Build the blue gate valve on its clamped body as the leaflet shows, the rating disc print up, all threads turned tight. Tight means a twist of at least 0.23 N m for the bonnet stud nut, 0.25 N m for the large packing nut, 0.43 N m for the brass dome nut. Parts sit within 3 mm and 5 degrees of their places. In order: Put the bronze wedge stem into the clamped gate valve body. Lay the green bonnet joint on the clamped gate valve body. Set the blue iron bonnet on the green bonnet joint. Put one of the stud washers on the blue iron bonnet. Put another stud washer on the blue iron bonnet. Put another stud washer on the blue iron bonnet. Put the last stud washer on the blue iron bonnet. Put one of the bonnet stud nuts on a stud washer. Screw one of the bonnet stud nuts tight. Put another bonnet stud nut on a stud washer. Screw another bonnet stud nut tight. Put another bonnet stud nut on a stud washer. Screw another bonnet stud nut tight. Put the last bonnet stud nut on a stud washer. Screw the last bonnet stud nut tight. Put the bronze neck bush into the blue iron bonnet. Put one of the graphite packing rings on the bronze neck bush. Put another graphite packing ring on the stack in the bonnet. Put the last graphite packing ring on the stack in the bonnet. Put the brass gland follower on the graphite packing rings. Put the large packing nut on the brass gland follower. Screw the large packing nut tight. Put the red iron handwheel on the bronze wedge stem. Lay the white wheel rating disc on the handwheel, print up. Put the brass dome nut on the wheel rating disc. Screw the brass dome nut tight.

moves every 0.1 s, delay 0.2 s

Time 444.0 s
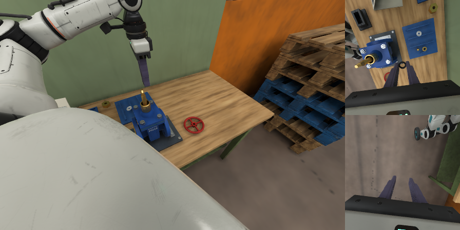C549 R665549199500600500455500589046e601489159 L472567361500600500461500592025e407521329 E540549

L503460467
L500463464e499479493
L498466462e496472487
L497475462e494476486
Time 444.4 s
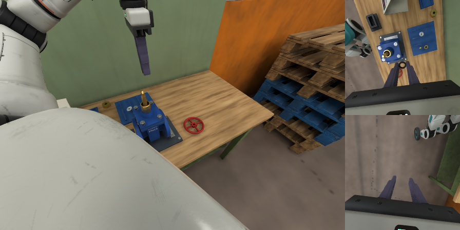C549 R665550199500600500455500589046e601489159 L476549350500600501460499592025e411514330 E540549

L497487466e493487490
L498504479e495499496
L499516493e494508499
L500514500
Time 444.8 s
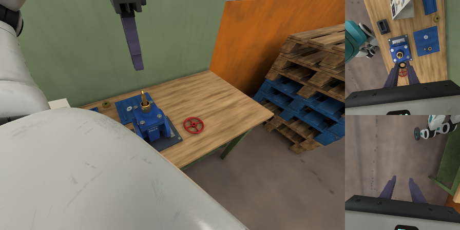C549 R665550199500600500455500589046e601489159 L475538334500600501461499592025e408505325 E540549

hold
hold
hold
hold
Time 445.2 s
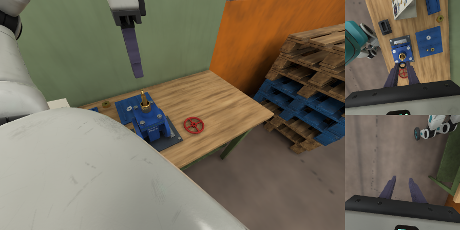C549 R665550199500600500455500589046e601489159 L475542332500600500461500592025e407507324 E540549

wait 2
L500507499
L499515499
L499522500
L499526500
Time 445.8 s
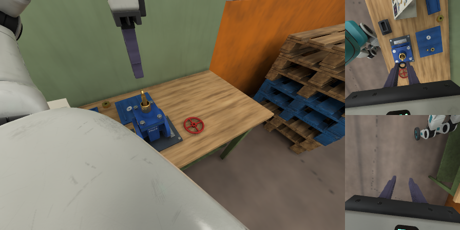C549 R665550199500600500455500589046e601489159 L475543332500600500461500592025e407507325 E540549

L500523500
L500519499
L500522499
L500525500
